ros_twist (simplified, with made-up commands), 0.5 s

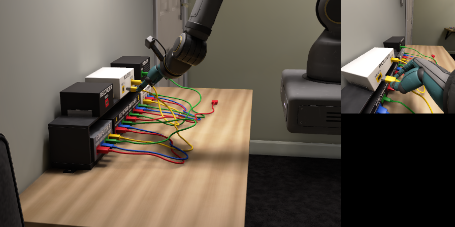R 536 -74 889, 75 0 -66, -5 -100 -5, 4, tips 13 27 104, 13 50 105, 6 38 54. Base. Camera 247 1104 1165, 17 -95 -28, -98 -17 -1

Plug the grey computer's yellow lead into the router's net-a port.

twist: {linear: {x: 0.015, y: -0.003, z: -0.003}, angular: {x: 0.04, y: 0.05, z: -0.02}}
gripper: {position: 0.000}
thumb: {thumb_x: 0.000, thumb_y: 0.000, thumb_z: 0.000}
index: {index_x: 0.000, index_y: 0.000, index_z: 0.000}
middle: {middle_x: 0.000, middle_y: 0.000, middle_z: 0.000}
cmd_vel: {linear: {x: 0.000, y: 0.000}, angular: {z: 0.000}}
